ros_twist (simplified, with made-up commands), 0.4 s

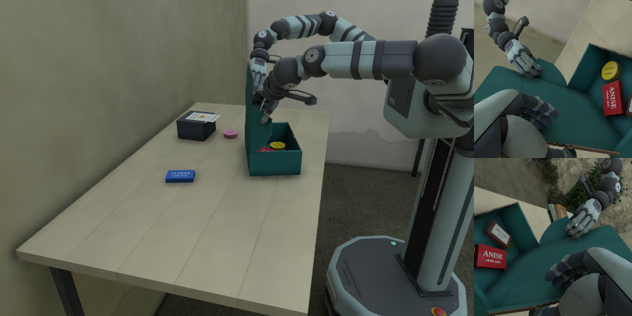R 568 -131 191, 30 18 -94, -1 98 19, 34, tips 11 17 104, 18 62 105, 3 65 105, -10 70 102. L 565 112 192, 30 -17 -94, -3 98 -19, 41, tips 11 -18 104, 17 -71 107, 3 -71 104, -10 -77 102. Base. Camera 658 1010 525, -2 -89 -45, -100 3 -2

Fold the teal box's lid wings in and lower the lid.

right_twist: {linear: {x: -0.012, y: 0.011, z: -0.004}, angular: {x: -0.03, y: 0.09, z: -0.34}}
right_gripper: {position: 0.032}
right_thumb: {thumb_x: 0.000, thumb_y: 0.005, thumb_z: 0.000}
right_index: {index_x: 0.000, index_y: -0.003, index_z: 0.000}
right_middle: {middle_x: 0.000, middle_y: -0.003, middle_z: -0.001}
right_ring: {ring_x: -0.001, ring_y: -0.008, ring_z: 0.000}
left_twist: {linear: {x: -0.013, y: -0.009, z: -0.002}, angular: {x: 0.02, y: 0.10, z: 0.35}}
left_gripper: {position: 0.013}
left_thumb: {thumb_x: 0.001, thumb_y: -0.022, thumb_z: -0.006}
left_index: {index_x: 0.000, index_y: 0.026, index_z: -0.003}
left_middle: {middle_x: 0.000, middle_y: 0.026, middle_z: 0.000}
left_ring: {ring_x: -0.001, ring_y: 0.028, ring_z: 0.000}
cmd_vel: {linear: {x: 0.000, y: 0.000}, angular: {z: 0.000}}
